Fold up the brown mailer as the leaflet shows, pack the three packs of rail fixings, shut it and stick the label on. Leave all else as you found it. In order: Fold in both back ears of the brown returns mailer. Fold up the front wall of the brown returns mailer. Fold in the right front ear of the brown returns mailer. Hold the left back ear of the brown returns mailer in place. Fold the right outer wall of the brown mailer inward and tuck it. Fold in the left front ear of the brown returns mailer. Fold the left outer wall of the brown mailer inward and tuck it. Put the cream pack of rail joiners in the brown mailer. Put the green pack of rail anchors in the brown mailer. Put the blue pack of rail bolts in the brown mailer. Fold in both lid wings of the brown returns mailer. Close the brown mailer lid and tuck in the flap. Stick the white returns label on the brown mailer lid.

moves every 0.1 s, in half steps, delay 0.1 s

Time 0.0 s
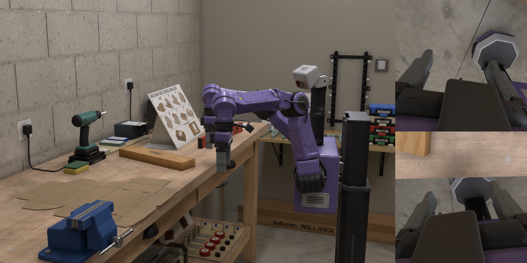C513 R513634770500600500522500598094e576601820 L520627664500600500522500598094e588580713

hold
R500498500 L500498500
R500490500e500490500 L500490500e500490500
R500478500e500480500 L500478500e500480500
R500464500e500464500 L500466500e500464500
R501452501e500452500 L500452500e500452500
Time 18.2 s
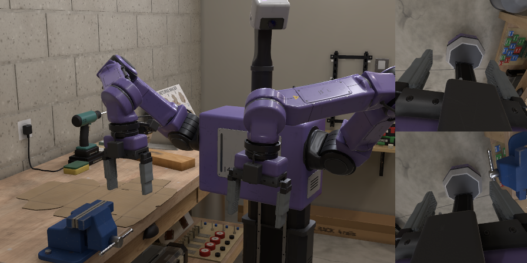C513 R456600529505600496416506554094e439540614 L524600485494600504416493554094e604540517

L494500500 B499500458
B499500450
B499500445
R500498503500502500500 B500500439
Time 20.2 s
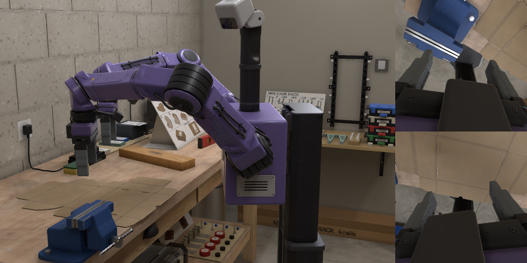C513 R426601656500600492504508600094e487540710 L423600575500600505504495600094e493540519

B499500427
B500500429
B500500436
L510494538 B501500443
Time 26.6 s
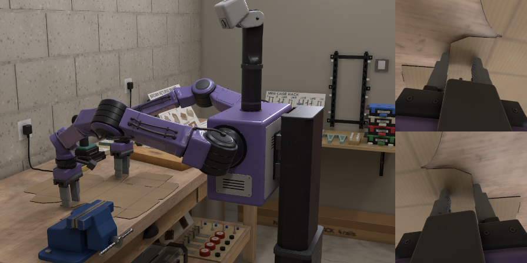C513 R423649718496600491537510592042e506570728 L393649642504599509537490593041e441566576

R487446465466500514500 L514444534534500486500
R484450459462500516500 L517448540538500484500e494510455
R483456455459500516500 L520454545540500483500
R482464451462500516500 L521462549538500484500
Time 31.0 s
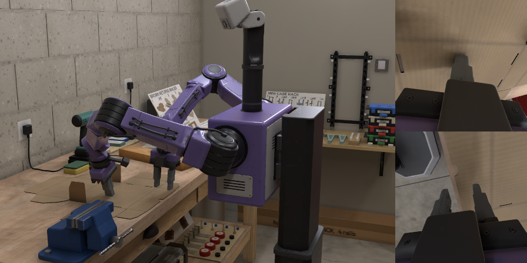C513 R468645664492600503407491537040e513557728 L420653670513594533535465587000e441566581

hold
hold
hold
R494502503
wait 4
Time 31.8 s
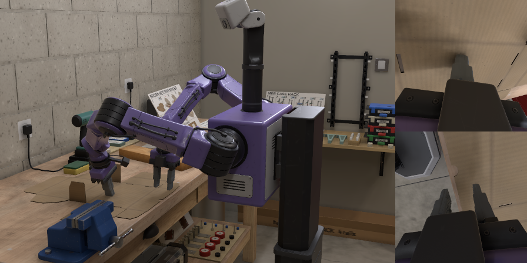C513 R467645665492600503407491537040e512557728 L420653670513594533535465587000e441566581

R497522503 L500520500
R499544504e487524504 L500524500
R496556504e482534504
R492552506499500501500e483532503 L500524500
R484536507 L501524499
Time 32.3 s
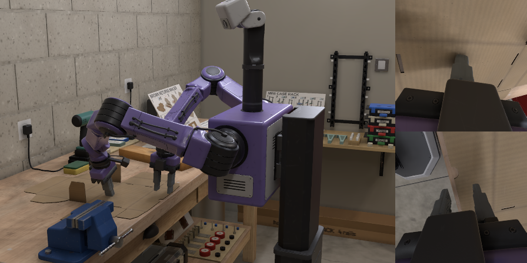C513 R468650665492600503407492537040e510561728 L420653670512594533535465587000e441566581

R479522510
R475510511 L503524497
R475504511 L506524497
R476500510
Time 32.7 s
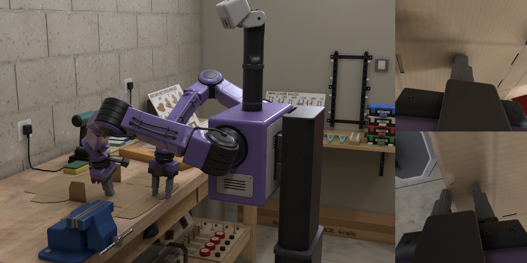C513 R465653666492600503408491537040e509562728 L420653670512594533535465587000e441566581

R482496507
R483488506
R482476507
R480462508504500510500
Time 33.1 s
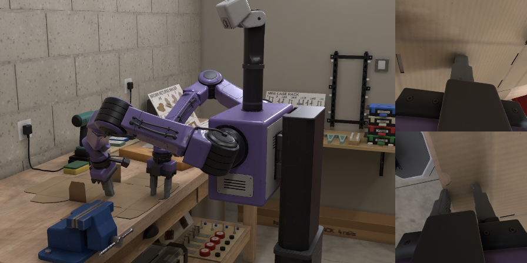C513 R465653666493600503407493537042e510562728 L420653670512594533535465587000e441566581

R476452510507500518500e520468500
R470446510511500528500e521464499
R465444513514500534500
R459444516517502540500
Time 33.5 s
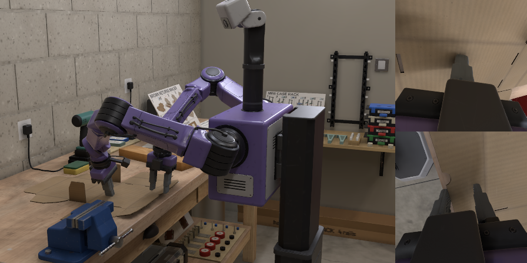C513 R463646667486599505408485536042e512557728 L420653670511594533535465587000e441566581

R453448518518502544500 L504524499
R448456521517500542500
R445464527514500540500 L501524499
R441474534508500531500e516496510
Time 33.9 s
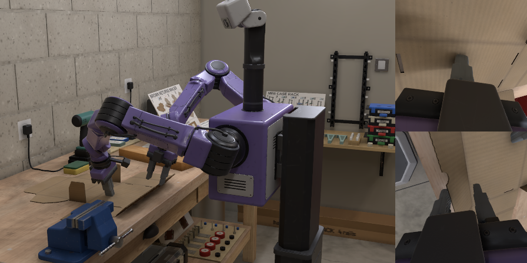C513 R459638669467594513413465535041e515551727 L420653670511594533535465587000e441566581

R439486541501502524500 L500524500
R439502550494500511500
R438516557487500501500
R441532562484500493500
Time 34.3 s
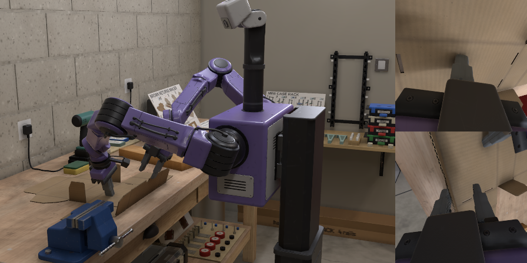C513 R452634671457589514418455535040e517552729 L420653670512593534535464587000e441566581

R443548565483498489500
R443552554
R446550540e484550516
R452558528
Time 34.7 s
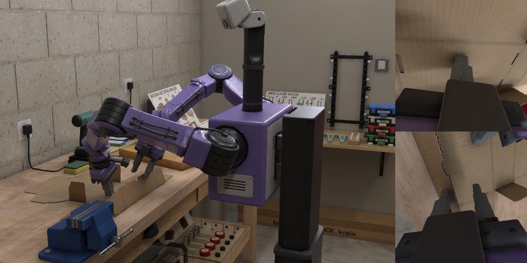C513 R444639680461592505415462538040e518560735 L420653670512594533535465587000e441566581

R458566520
R470560516500500500500
R477554511
L500522500
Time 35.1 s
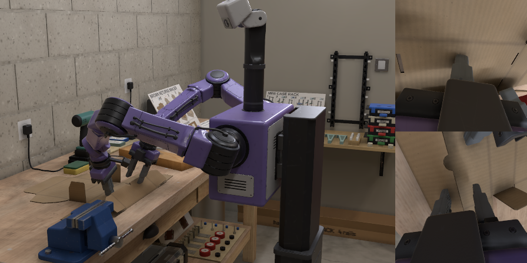C513 R439644682462592505415463538040e515563734 L420653670511594533535465587000e441567582

L500518500
R484532510
R484518510
R483498511
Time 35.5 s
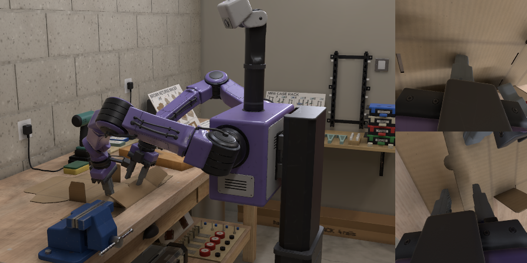C513 R439645682462593505415463538040e515564734 L420653670511594533535465587000e441566581

R480472511500500503460
R475428514e517478503
R499508499499500499500 L496506504500500500510
L499504501500500500505
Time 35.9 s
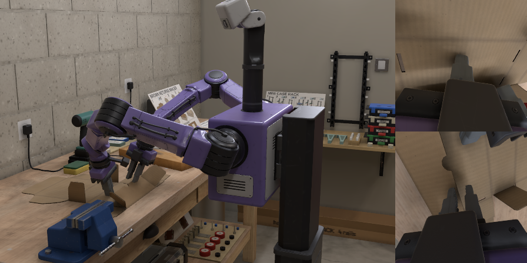C513 R436640684462592505415463538000e516562734 L420653670512594533535465587000e441566581

hold
hold
hold
R497474503 L497500500
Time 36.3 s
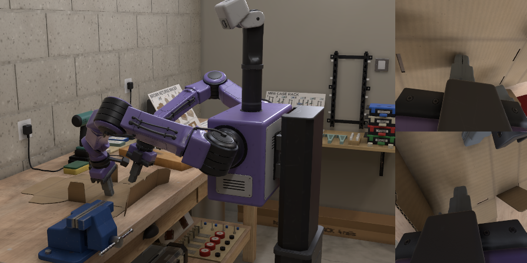C513 R438645683464593505415465538000e515563734 L420653670512594533535465587000e442566581

R496442507500502500500 L497494500497500500500
R501406513497516497500e527456499 L492492494487498504500
R517390514493534493500e535444496 L489490489475496508500
R542412517487560490500e537442492 L486490483465494513500
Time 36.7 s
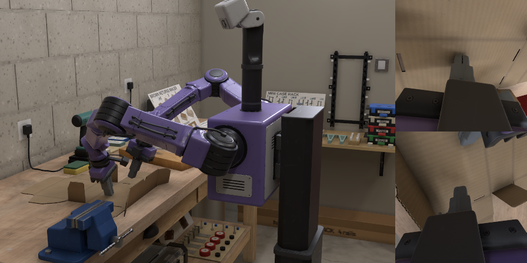C513 R437637684464593505416465541000e518558734 L419652669512594531535467588000e442564583

R565444517483582486500e538442490 L484494479460494514500
R582476517480596483500e535448490 L483502477462494513500
R588494514477602480500e535454490 L483512477467496513500
R591502514477604480500e538458493 L487520482477498508500
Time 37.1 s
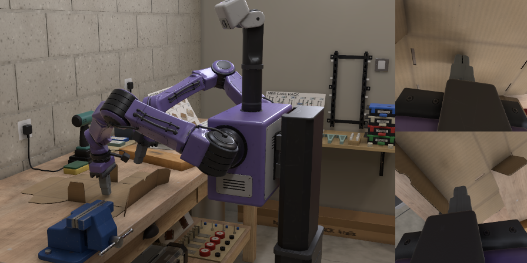C513 R446628687473596509437475573000e524550733 L417651667505599512533487593000e446561591

R592504513477606480500e540462494 L492524489
R593504511477606480500e545464497 L497526494
R592504510477604480500e548468500 L500526497
R582504508479596482500e547476501 L500528497
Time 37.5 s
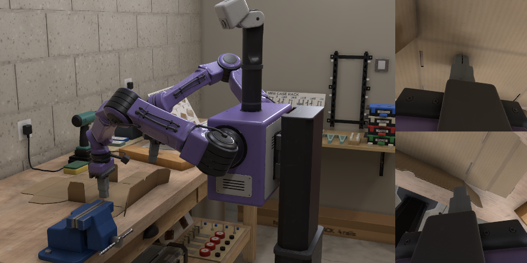C513 R460628688487599508482489598000e530545732 L416653665502600505533495594000e447562594

R569506507482584482500e544482504
R552506507486566486500e535488504
R537504506489550489500
R521502504
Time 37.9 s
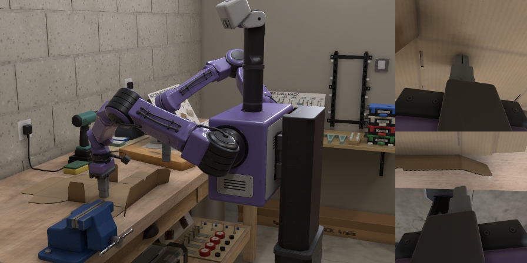C513 R471628689497600502523498597000e536542733 L416653665501600505533495594000e447562594

R508502503496516496500
R501502501
hold
hold
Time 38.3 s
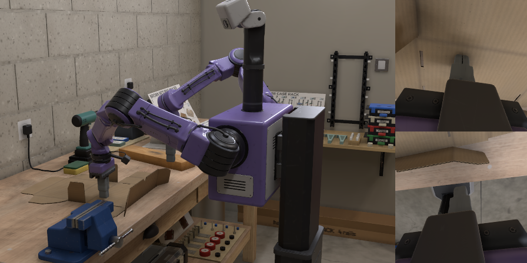C513 R473628690499600500533500595000e538542733 L416653665501600505533495594000e447562594

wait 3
R493502501
hold
hold
R493504501
hold
hold
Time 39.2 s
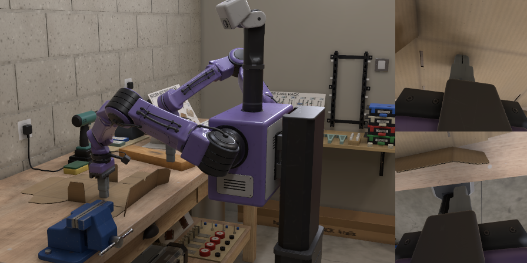C513 R473628690499600500533500595000e537542733 L416653665501600505533495594000e447562594

hold
R496518501
R496534504
R496558504500500497500
R496574504e467524507
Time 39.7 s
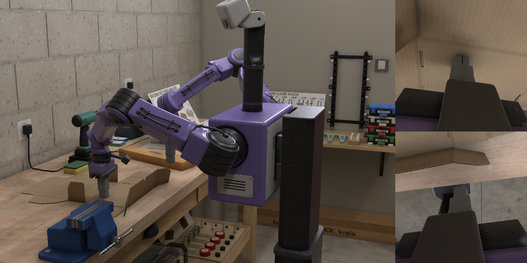C513 R473631690499600500533500595000e536543733 L416653665501600505533495594000e447562594

R496576504e467526507
R496568510e473526510
R493546533e494524517
R487526558e513524524
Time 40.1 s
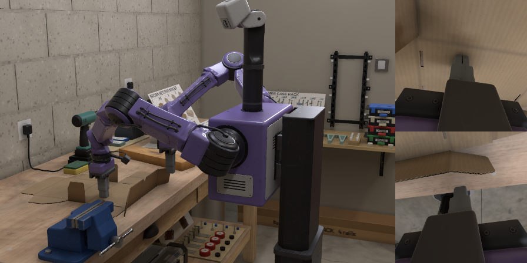C513 R473640691500600500533500595000e532546734 L416653665501600505533495594000e447562594

R467512578e514526525
R445506583e501528518
R424504571e476526504
R408502550e455522492
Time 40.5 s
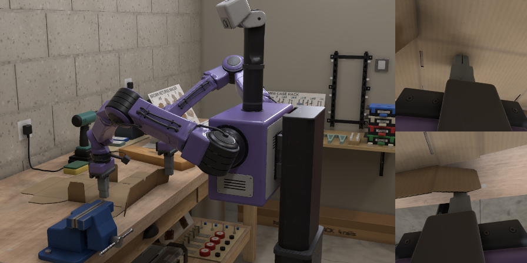C513 R469643701500600500532500595000e532551738 L416653665501600505533495594000e447562594

R398504520e432518475
R393502489e418516460
R402504459e415512452
R419502436e424508449
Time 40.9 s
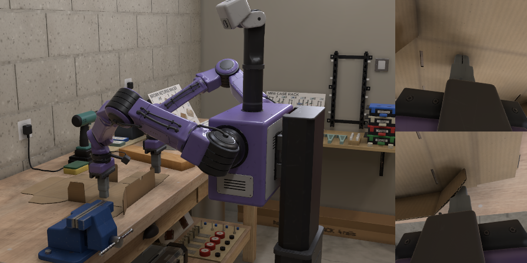C513 R455643704501600500532500595000e522553733 L416653665501600505533495594000e447562594

R443504421e439500451
R467504417e455494455
R491502418e470488462
R508502424e482486470
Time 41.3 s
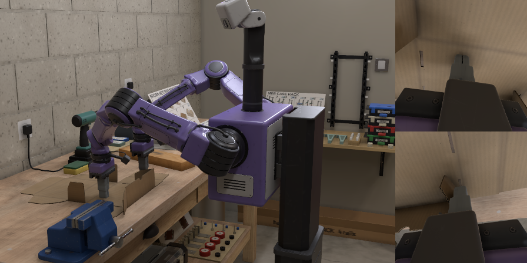C513 R447644695501600500532499595000e515553728 L416653665501600505533495594000e447562594

R520502438
R523502455
R516504473
R507500487
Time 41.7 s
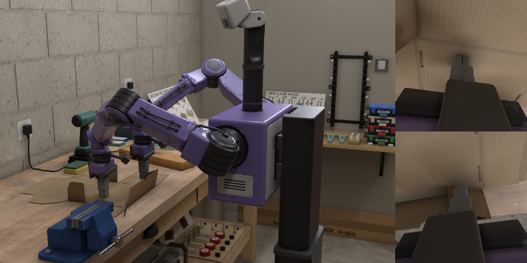C513 R450643684500600500532500595000e513550723 L416653665501600505533495594000e447562594

R493488499
R482470504 L501524499
R475446508 L503516497
R469428511e508484494 L503502497499500499500
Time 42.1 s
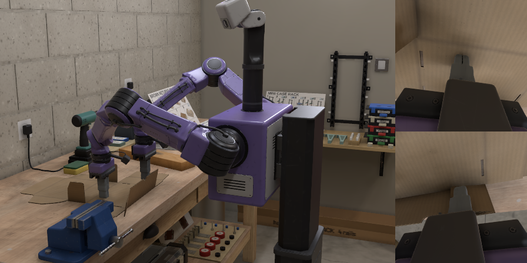C513 R450641683500600500533500595000e513549723 L416653665501600505533495594000e447562594

R466434511 L503484497
R462452510 L503460494
R455480506 L497420486
R448506496499500501500 L487386473500500500540e511446458
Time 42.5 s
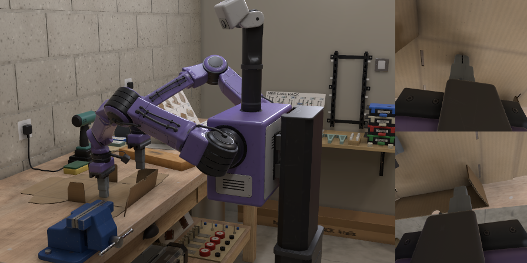C513 R444632685500600500533500595000e513548722 L416651664502600504533495594000e448559593

R445534476496500501500 L465374462501500504500e511446449
R446558458494500503500 L438382455500500508500e508458452
R456578451492500503500 L401418458500500517500e501482470
R467592453 L377458465499498524500e493508490
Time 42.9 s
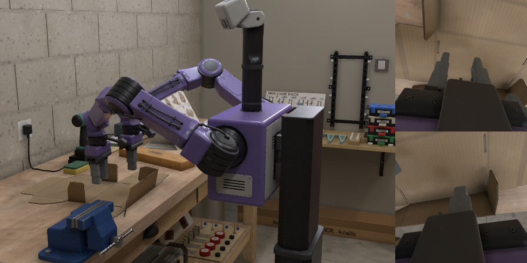C513 R437636682500600498533502595000e506553717 L411633659499600505533496594040e449552586

R480592469494500503500 L384510475497498523500
R490584484 L408546487499500518500
R496568493 L441560494
R500552497 L466558500
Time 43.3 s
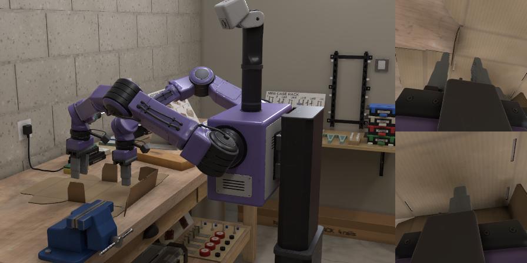C513 R433648677500600496533504594000e501559715 L396632655490599504533499595040e447555586

R501538499 L484540501500500503500
R501528499e494518503
R501524501
hold
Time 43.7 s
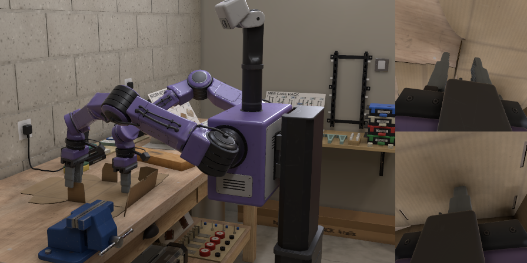C513 R433653677498600496532505594000e500562715 L392639655487599504533500594040e446560589

L496506501
L496504501500500500460
hold
hold
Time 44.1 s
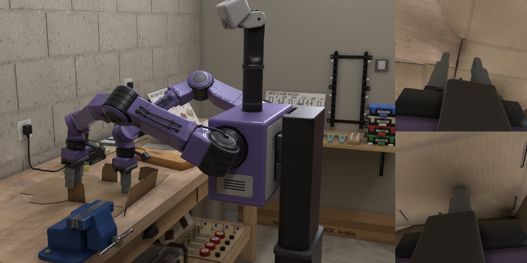C513 R433653677498600495532505594000e500562715 L392639655487599504533500594038e446560589

hold
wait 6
L493504504
L493506504
hold
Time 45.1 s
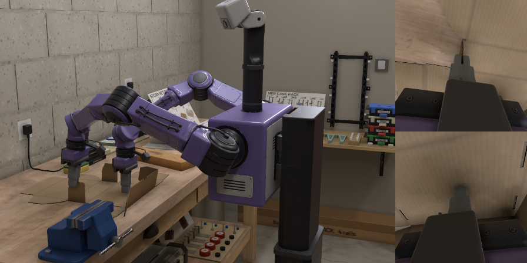C513 R433653677498600495532505594000e500562715 L392639655487599504533501595001e446560589

hold
L494502503504500507500
L496498501507500516500
R500524500 L503494500511500528500
L511490497514500540500
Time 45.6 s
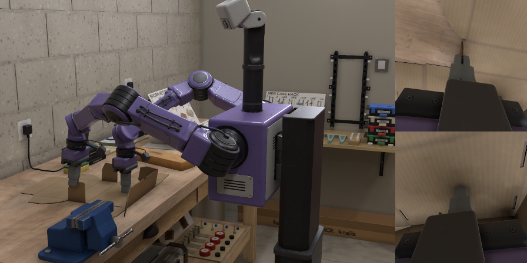C513 R433653677498600495532505594000e500562715 L392639655483598505532501595001e447557587

R499524501 L520488494517500548500
L525488492518500549500e564404490
R499524501 L533490490518502549500e581406516
R497524503 L537492489518502547500e603412549
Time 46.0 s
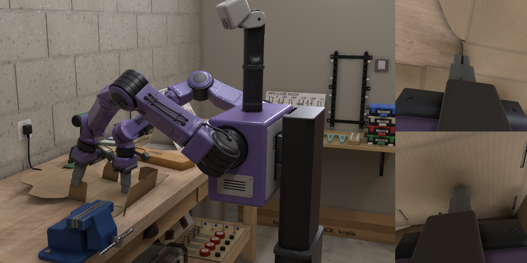C513 R433653677498600495533505594000e500562715 L395637654459590513532501595002e456543586

L538496487517502542500e624424585
R494524503 L540500486514500537500e627446596
L545508483508500525500e589468564
R493524504 L549514482504500513500
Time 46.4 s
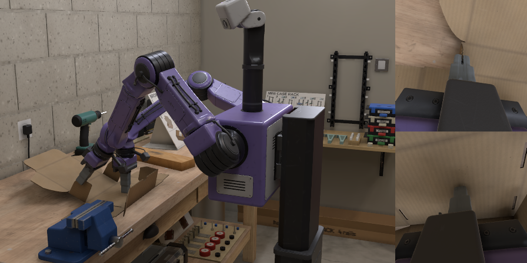C513 R433653677499600495532505595000e500562715 L399635653439576521533500595001e470534597

L554522480e506488483
R493524504 L554530480499502490500e489492469
R494524503 L551538483496502482500e489494475
R497524503 L547542484493502476500e496496487
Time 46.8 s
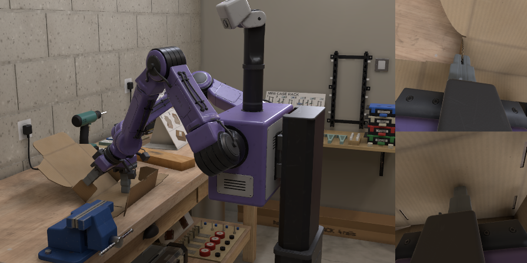C513 R433653677499600495532505595000e499562715 L406635650432570523532500595002e474531597

L544548484490502470500
R499524501 L542554486489502469500
R501524501 L540560489487502467500e487510501
L540566489487500467500
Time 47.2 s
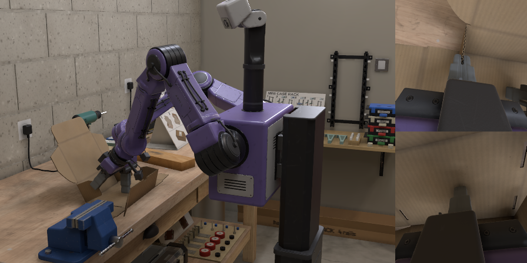C513 R433653677498600496532505595000e499562715 L412639648440577521533500595002e476530597

L528560492
L517550494493502484500
R500516500 L507538499497502492500e493512516
R497506500
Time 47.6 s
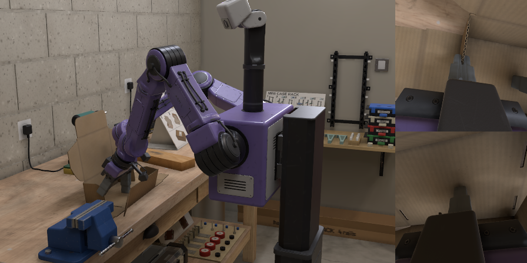C513 R433653677498600496532505595000e500562715 L417644646446582518532500595002e475531598

R496492501
R496474501500500497530
R499438513497500500500
R500402528496500501500e540458528
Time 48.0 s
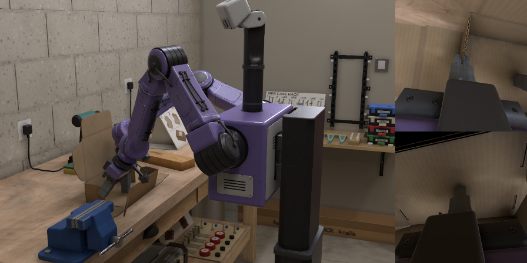C513 R433653676499600496532505595000e500562715 L418645646446582518532500595001e476531598

R506378548493500501500e555452541
R510368564493500501530e565454548
R518384586e571462554
R528410610e575472561
